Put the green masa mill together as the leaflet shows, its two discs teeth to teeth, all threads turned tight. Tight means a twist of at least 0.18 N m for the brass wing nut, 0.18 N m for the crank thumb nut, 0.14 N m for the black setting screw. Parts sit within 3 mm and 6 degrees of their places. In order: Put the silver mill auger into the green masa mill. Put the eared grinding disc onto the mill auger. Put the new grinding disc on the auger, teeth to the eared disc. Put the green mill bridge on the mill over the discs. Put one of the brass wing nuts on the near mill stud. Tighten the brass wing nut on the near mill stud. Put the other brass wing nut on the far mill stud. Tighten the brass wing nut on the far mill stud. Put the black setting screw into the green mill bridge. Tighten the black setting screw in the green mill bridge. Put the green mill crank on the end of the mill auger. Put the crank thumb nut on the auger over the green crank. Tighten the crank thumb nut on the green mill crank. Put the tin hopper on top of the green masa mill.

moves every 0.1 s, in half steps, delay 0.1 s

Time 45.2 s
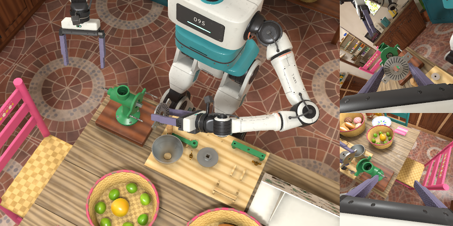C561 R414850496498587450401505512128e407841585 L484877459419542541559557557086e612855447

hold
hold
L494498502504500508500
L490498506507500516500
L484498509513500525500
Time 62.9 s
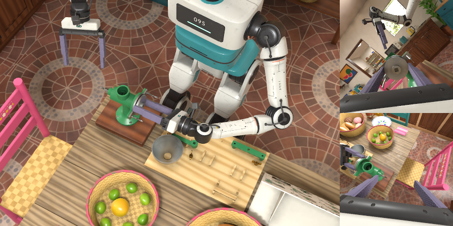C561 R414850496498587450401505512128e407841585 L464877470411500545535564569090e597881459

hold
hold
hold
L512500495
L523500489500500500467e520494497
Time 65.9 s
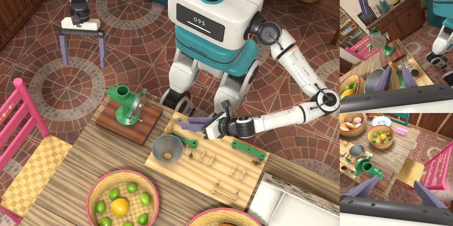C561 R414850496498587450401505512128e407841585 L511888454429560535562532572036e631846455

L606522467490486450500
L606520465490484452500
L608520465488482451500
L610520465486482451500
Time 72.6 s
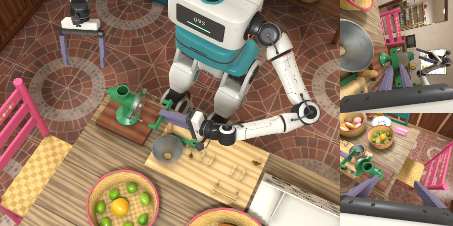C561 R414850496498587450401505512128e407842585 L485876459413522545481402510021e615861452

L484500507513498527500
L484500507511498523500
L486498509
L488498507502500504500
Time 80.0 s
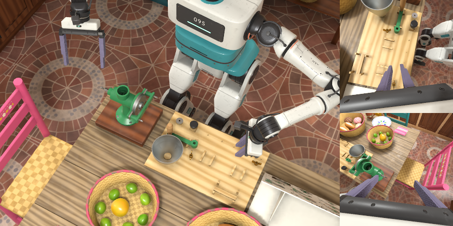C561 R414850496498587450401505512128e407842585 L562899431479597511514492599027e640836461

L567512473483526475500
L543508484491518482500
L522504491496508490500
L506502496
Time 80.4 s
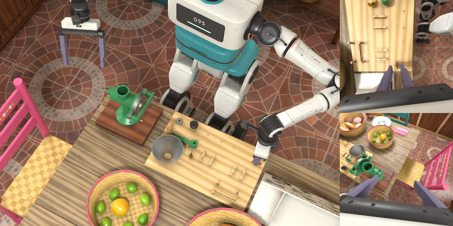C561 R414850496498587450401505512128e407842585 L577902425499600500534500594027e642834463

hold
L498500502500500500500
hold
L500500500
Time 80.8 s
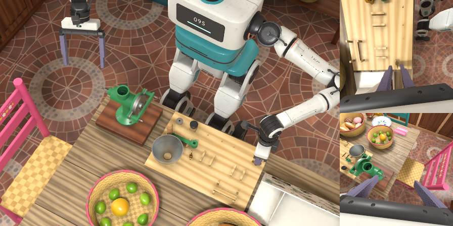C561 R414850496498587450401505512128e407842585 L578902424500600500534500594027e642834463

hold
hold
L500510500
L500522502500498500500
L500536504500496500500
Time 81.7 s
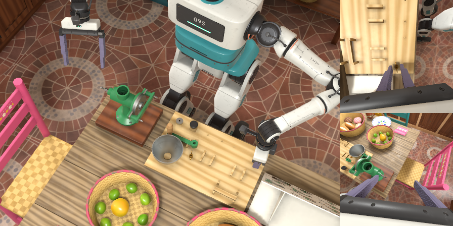C561 R414850496498587450401505512128e407842585 L578912425500600500532500595027e642836463

L500514500
L500506500
L500502500
hold
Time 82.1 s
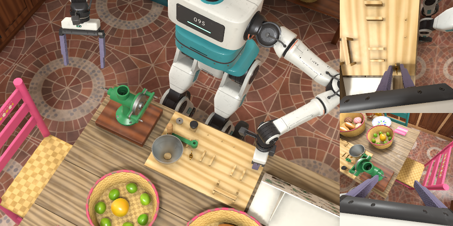C561 R414850496498587450401505512128e407841585 L578915425500600500531500595027e642837463

L500500500500500500472
hold
hold
hold
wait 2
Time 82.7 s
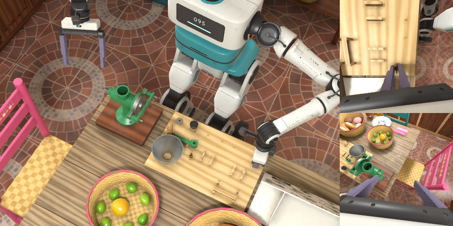C561 R414850496498587450401505512128e407841585 L578915425500600500531500595014e642837463

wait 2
L500490500
L498480502
L488466507502498506500
L471458517507494512500
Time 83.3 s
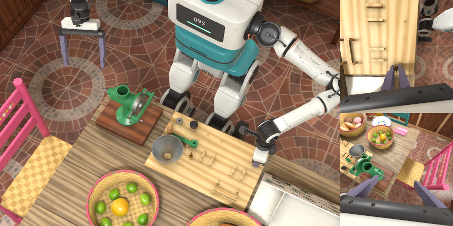C561 R414850496498587450401505512128e407841585 L577912425500600500531500595014e642836463

L445462530515490523500
L418468542521486533500
L404470552524482539500
L399470556526482541500
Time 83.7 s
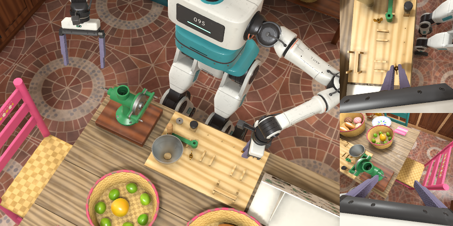C561 R414850496498587450401505512128e407842585 L563904433480597511523494597014e642835463

L399470556528482541500
L399470556530482541500
L399468556532484541500e494508496
L400466554534486540500e490514492
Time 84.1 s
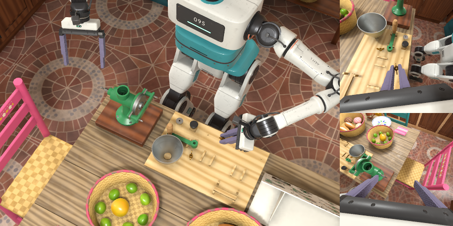C561 R414850496498587450401505512128e407841585 L541897445450583526514479597014e642837463

L400466554534486538500
L402466554534486538500
L404464554536488538500
L404464552536490538500
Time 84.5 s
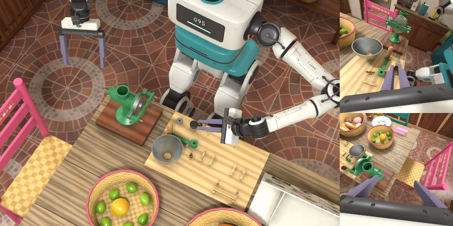C561 R414850496498587450401505512128e407842585 L520889457427557538514458590014e638842460

L404464552538490538500
L408462550538492536500
L412464548537494534500
L418468544535496532500
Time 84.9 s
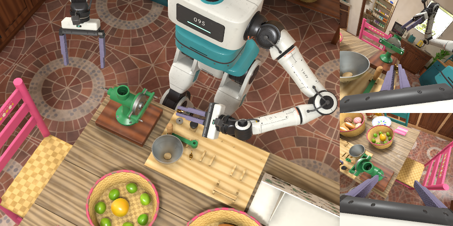C561 R414850496498587450401505512128e407842585 L499881468414523545523439576014e630855459

L438474533527496525500
L461482522517498517500
L481492511
hold
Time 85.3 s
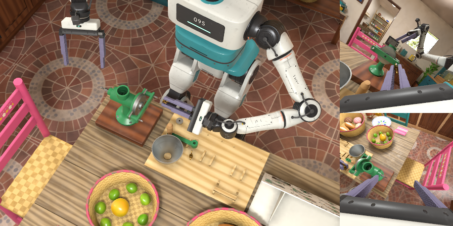C561 R414850496498587450401505512128e407842585 L487876474411500545533431564014e621871461

L500500500500500500500
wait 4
L496502504
L490502508
L486500509
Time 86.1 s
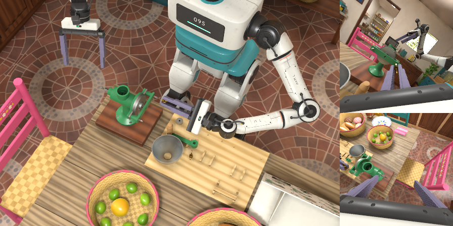C561 R414850496498587450401505512128e407842585 L486876474411500545533431564014e620872461

L484500509
L486500507
L492500504
hold
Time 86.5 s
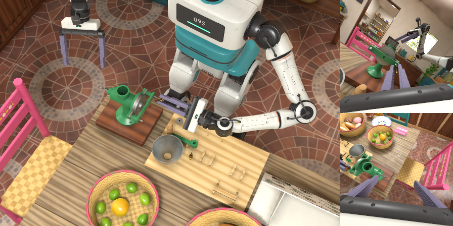C561 R414850496498587450401505512128e407842585 L483876476411500545533431564014e617873460

L498500500
hold
hold
L498502502502500500500
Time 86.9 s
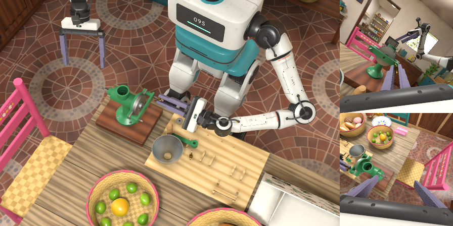C561 R414850496498587450401505512128e407842585 L483876476411500545533431564014e616873460

L496502502
L496500502
hold
hold
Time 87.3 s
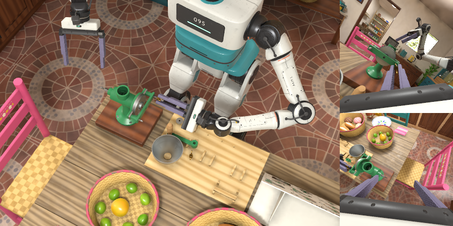C561 R414850496498587450401505512128e407842585 L482877477411500545533430564014e616873460

hold
L498502502
hold
L500500502
L498498502
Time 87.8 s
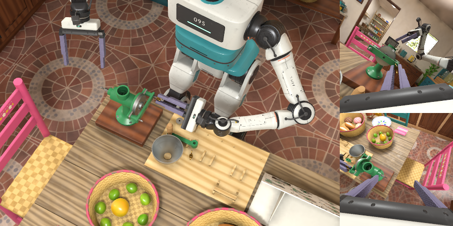C561 R414850496498587450401505512128e407842585 L482877477411500545533430564014e616874460

hold
L498500500
hold
L498502500
hold
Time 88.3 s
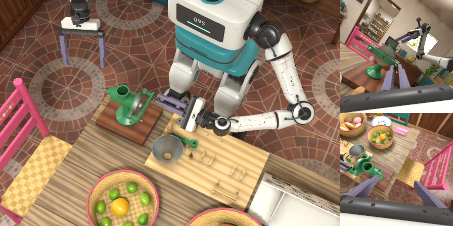C561 R414850496498587450401505512128e407842585 L481877477411500545533430564014e615874460

L500500502
hold
L500500500
L496500502
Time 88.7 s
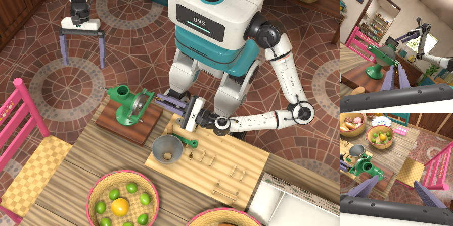C561 R414850496498587450401505512128e407842585 L481877477411500545532430564014e615874460

L494500502
L496500502
hold
hold
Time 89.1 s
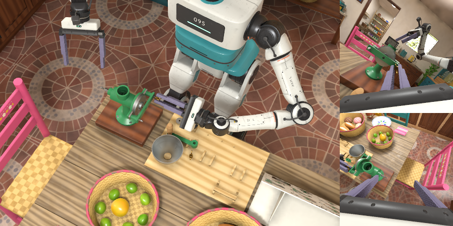C561 R414850496498587450401505512128e407842585 L480877478411500545533430564014e615874460

L496500502
L490500506
L488500505
L490500504
L494502504
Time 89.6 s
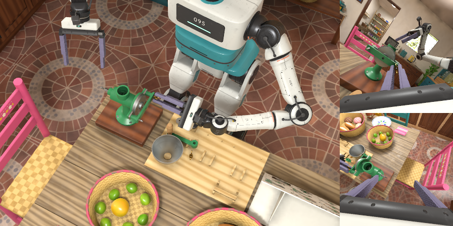C561 R414850496498587450401505512128e407842585 L479876478411500545533430564014e613874460

hold
hold
L498500500
hold
hold
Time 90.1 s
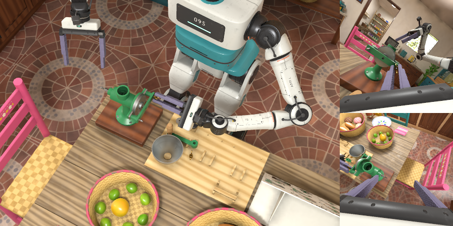C561 R415850496498587450401505512128e407842585 L479876478411500545533430564014e613874460

hold
L500500500
hold
hold
hold
L500500500500500500526
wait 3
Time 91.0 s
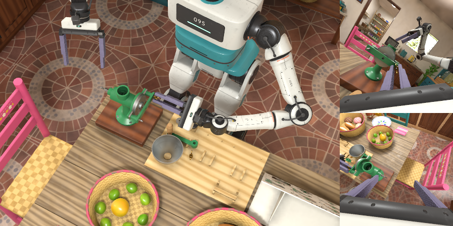C561 R414850496498587450401505512128e407842585 L479876478411500545533430564026e613874460

L500498502
L506492506
L508486508
L500476498
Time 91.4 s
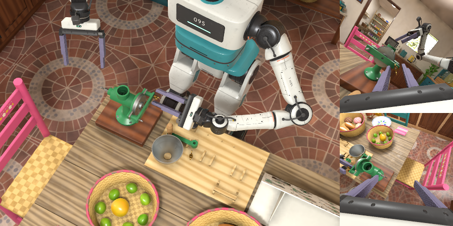C561 R414850496498587450401505512128e407842585 L479876479411500545533430564040e614874459

L495470488
L498472494
L504474508500500500500
L509478518
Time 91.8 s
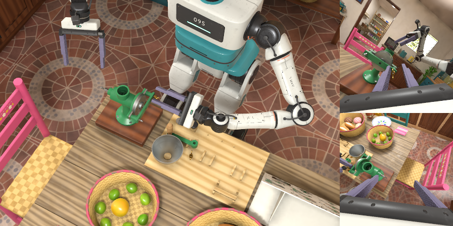C561 R414850496498587450401505512128e407842585 L479870478411500545532430564040e614871457

L511484525
L513502529
L515522531
L515534529
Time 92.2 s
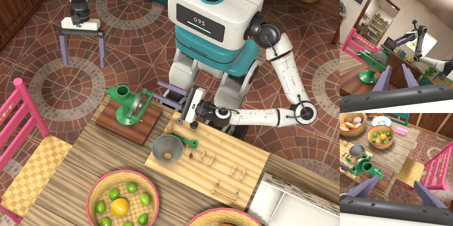C561 R414850496498587450401505512128e407842585 L481868482411500545532430564040e616869457

L513538523
L504530504
L494526490
L491522484
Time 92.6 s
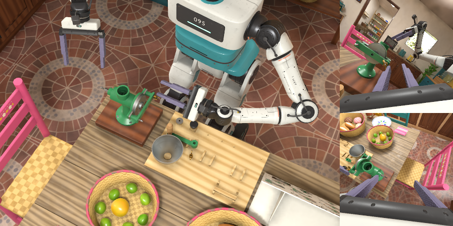C561 R414850496498587450401505512128e407842585 L483874487411500545533430564039e619873461

L487516477
L485498471
L485480469
L485470471
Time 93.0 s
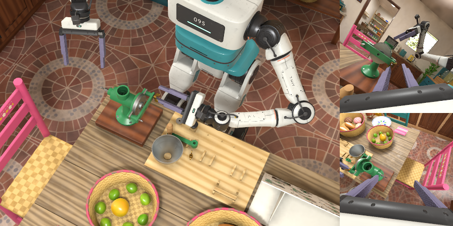C561 R414850496498587450401505512128e407842585 L481877482411500546533430564039e616874461

L487464475
L496470494
L504476510
L509478520
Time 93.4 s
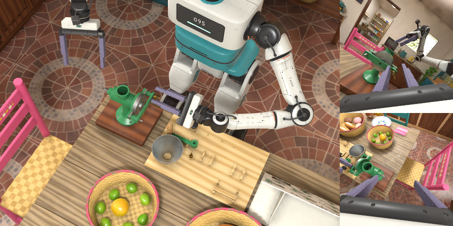C561 R414850496498587450401505512128e407842585 L479870478411500545532430564040e614871457

L511484525
L515500529
L517518531
L516534535
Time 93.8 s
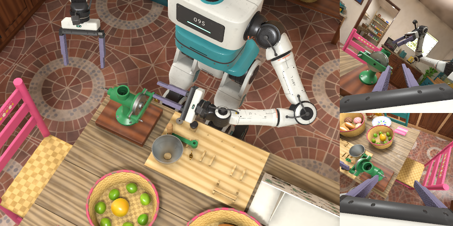C561 R414850496498587450401505512128e407842585 L481867482410500544532431565040e616869457

L511538523
L504532506
L496526490
L491522482
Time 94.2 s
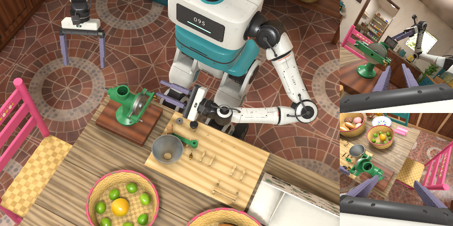C561 R414850496498587450401505512128e407842585 L483874487411500545533430564039e618873461

L487518477
L485498471
L485478471
L485468471
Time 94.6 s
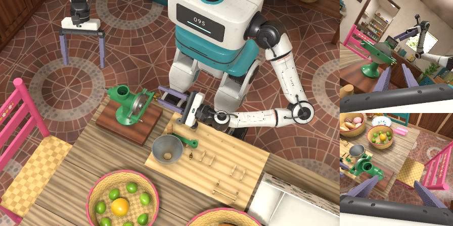C561 R414850496498587450401505512128e407842585 L481877482411500546533430564040e615875461

L487464477
L496470494
L506476510
L509480518
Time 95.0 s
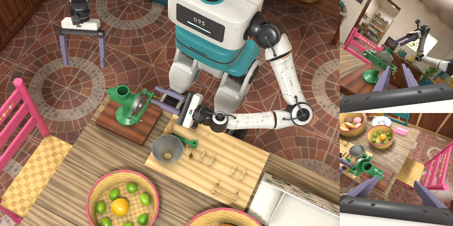C561 R414850496498587450401505512128e407842585 L479870478411500545532430564040e613871457

L511484525
L515500529
L515520531
L517536533
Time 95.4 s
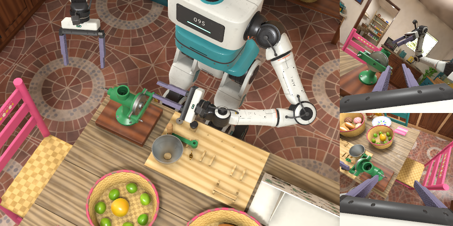C561 R414850496498587450401505512128e407842585 L480867482410500544532431564040e616870457

L511536523
L504530506
L494528492
L491522482
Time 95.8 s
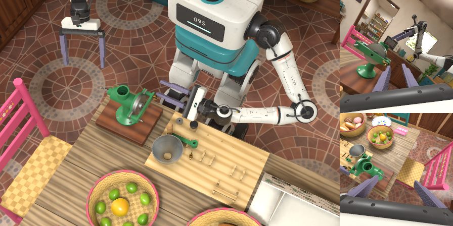C561 R414850496498587450401505512128e407842585 L483874487411500545532430564039e618873461

L489516477
L485496471
L483480471
L485470471
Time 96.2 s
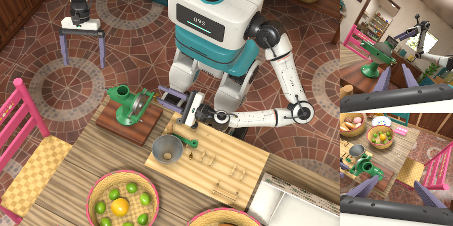C561 R414850496498587450401505512128e407842585 L481877482411500546533430564039e615875461

L487464477
L496470494
L506476508
L509480518
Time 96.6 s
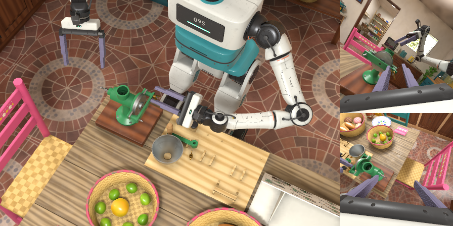C561 R414850496498587450401505512128e407842585 L478870478411500545532430564040e613872457

L511484525
L515500531
L517520531
L517536533
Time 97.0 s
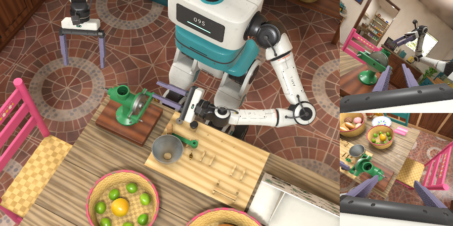C561 R414850496498587450401505512128e407842585 L480867482410500544532431565040e616870458

L511536523
L502532506
L494528492
L491522484
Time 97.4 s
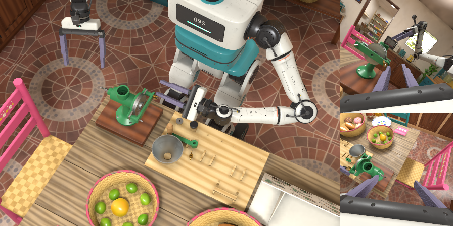C561 R414850496498587450401505512128e407842585 L483874487411500545533430564039e618874461

L489516477
L485496471
L485484471
L485494475e487490485
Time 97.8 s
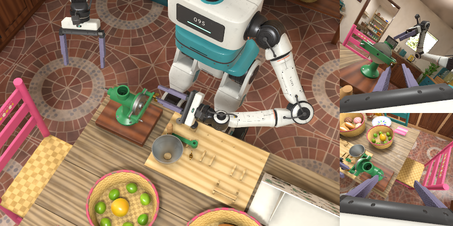C561 R414850496498587450401505512128e407842585 L480877483411500546533430564039e615875461

L489506481e488498491
L494508492e494504500
hold
hold
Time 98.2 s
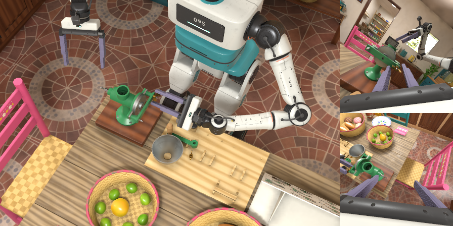C561 R414850496498587450401505512128e407842585 L478877479411500545533430564040e612875459

L500502500500500500460
hold
hold
hold
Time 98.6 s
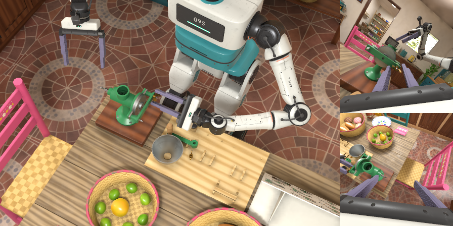C561 R414850496498587450401505512128e407842585 L478877479411500545533430564040e612875460

hold
hold
hold
hold
L500500498461498518500
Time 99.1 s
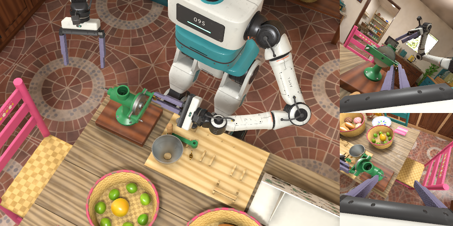C561 R414850496498587450401505512128e407842585 L478877479411500546533430564013e612875460

L500500498424498539500
L500500498412500546500
L500500498412500546500
L500500498410500546500
